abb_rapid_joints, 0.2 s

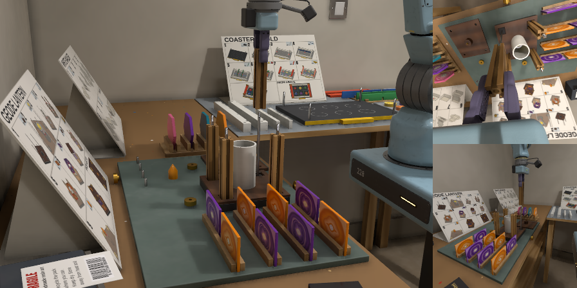R joints -11 9 -16 112 -17 71 -25, 457 -20 297, 0 0 -100, 0 100 0, 21. Torso joints 530. Base. Camera 806 905 406, -25 -92 -29, -97 26 0
MoveAbsJ [-11.2,8.6,-15.7,111.5,-17.0,70.7,-25.4], vmax, fine, tool0;
g_MoveTo 21.0;
Set_torso [529.7];
Set_base [0.0,0.0,0.0];

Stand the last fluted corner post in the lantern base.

MoveAbsJ [-11.2,8.9,-15.6,112.2,-16.4,69.4,-25.0], vmax, fine, tool0;
g_MoveTo 0.0;
Set_base [0.1,0.1,0.0];
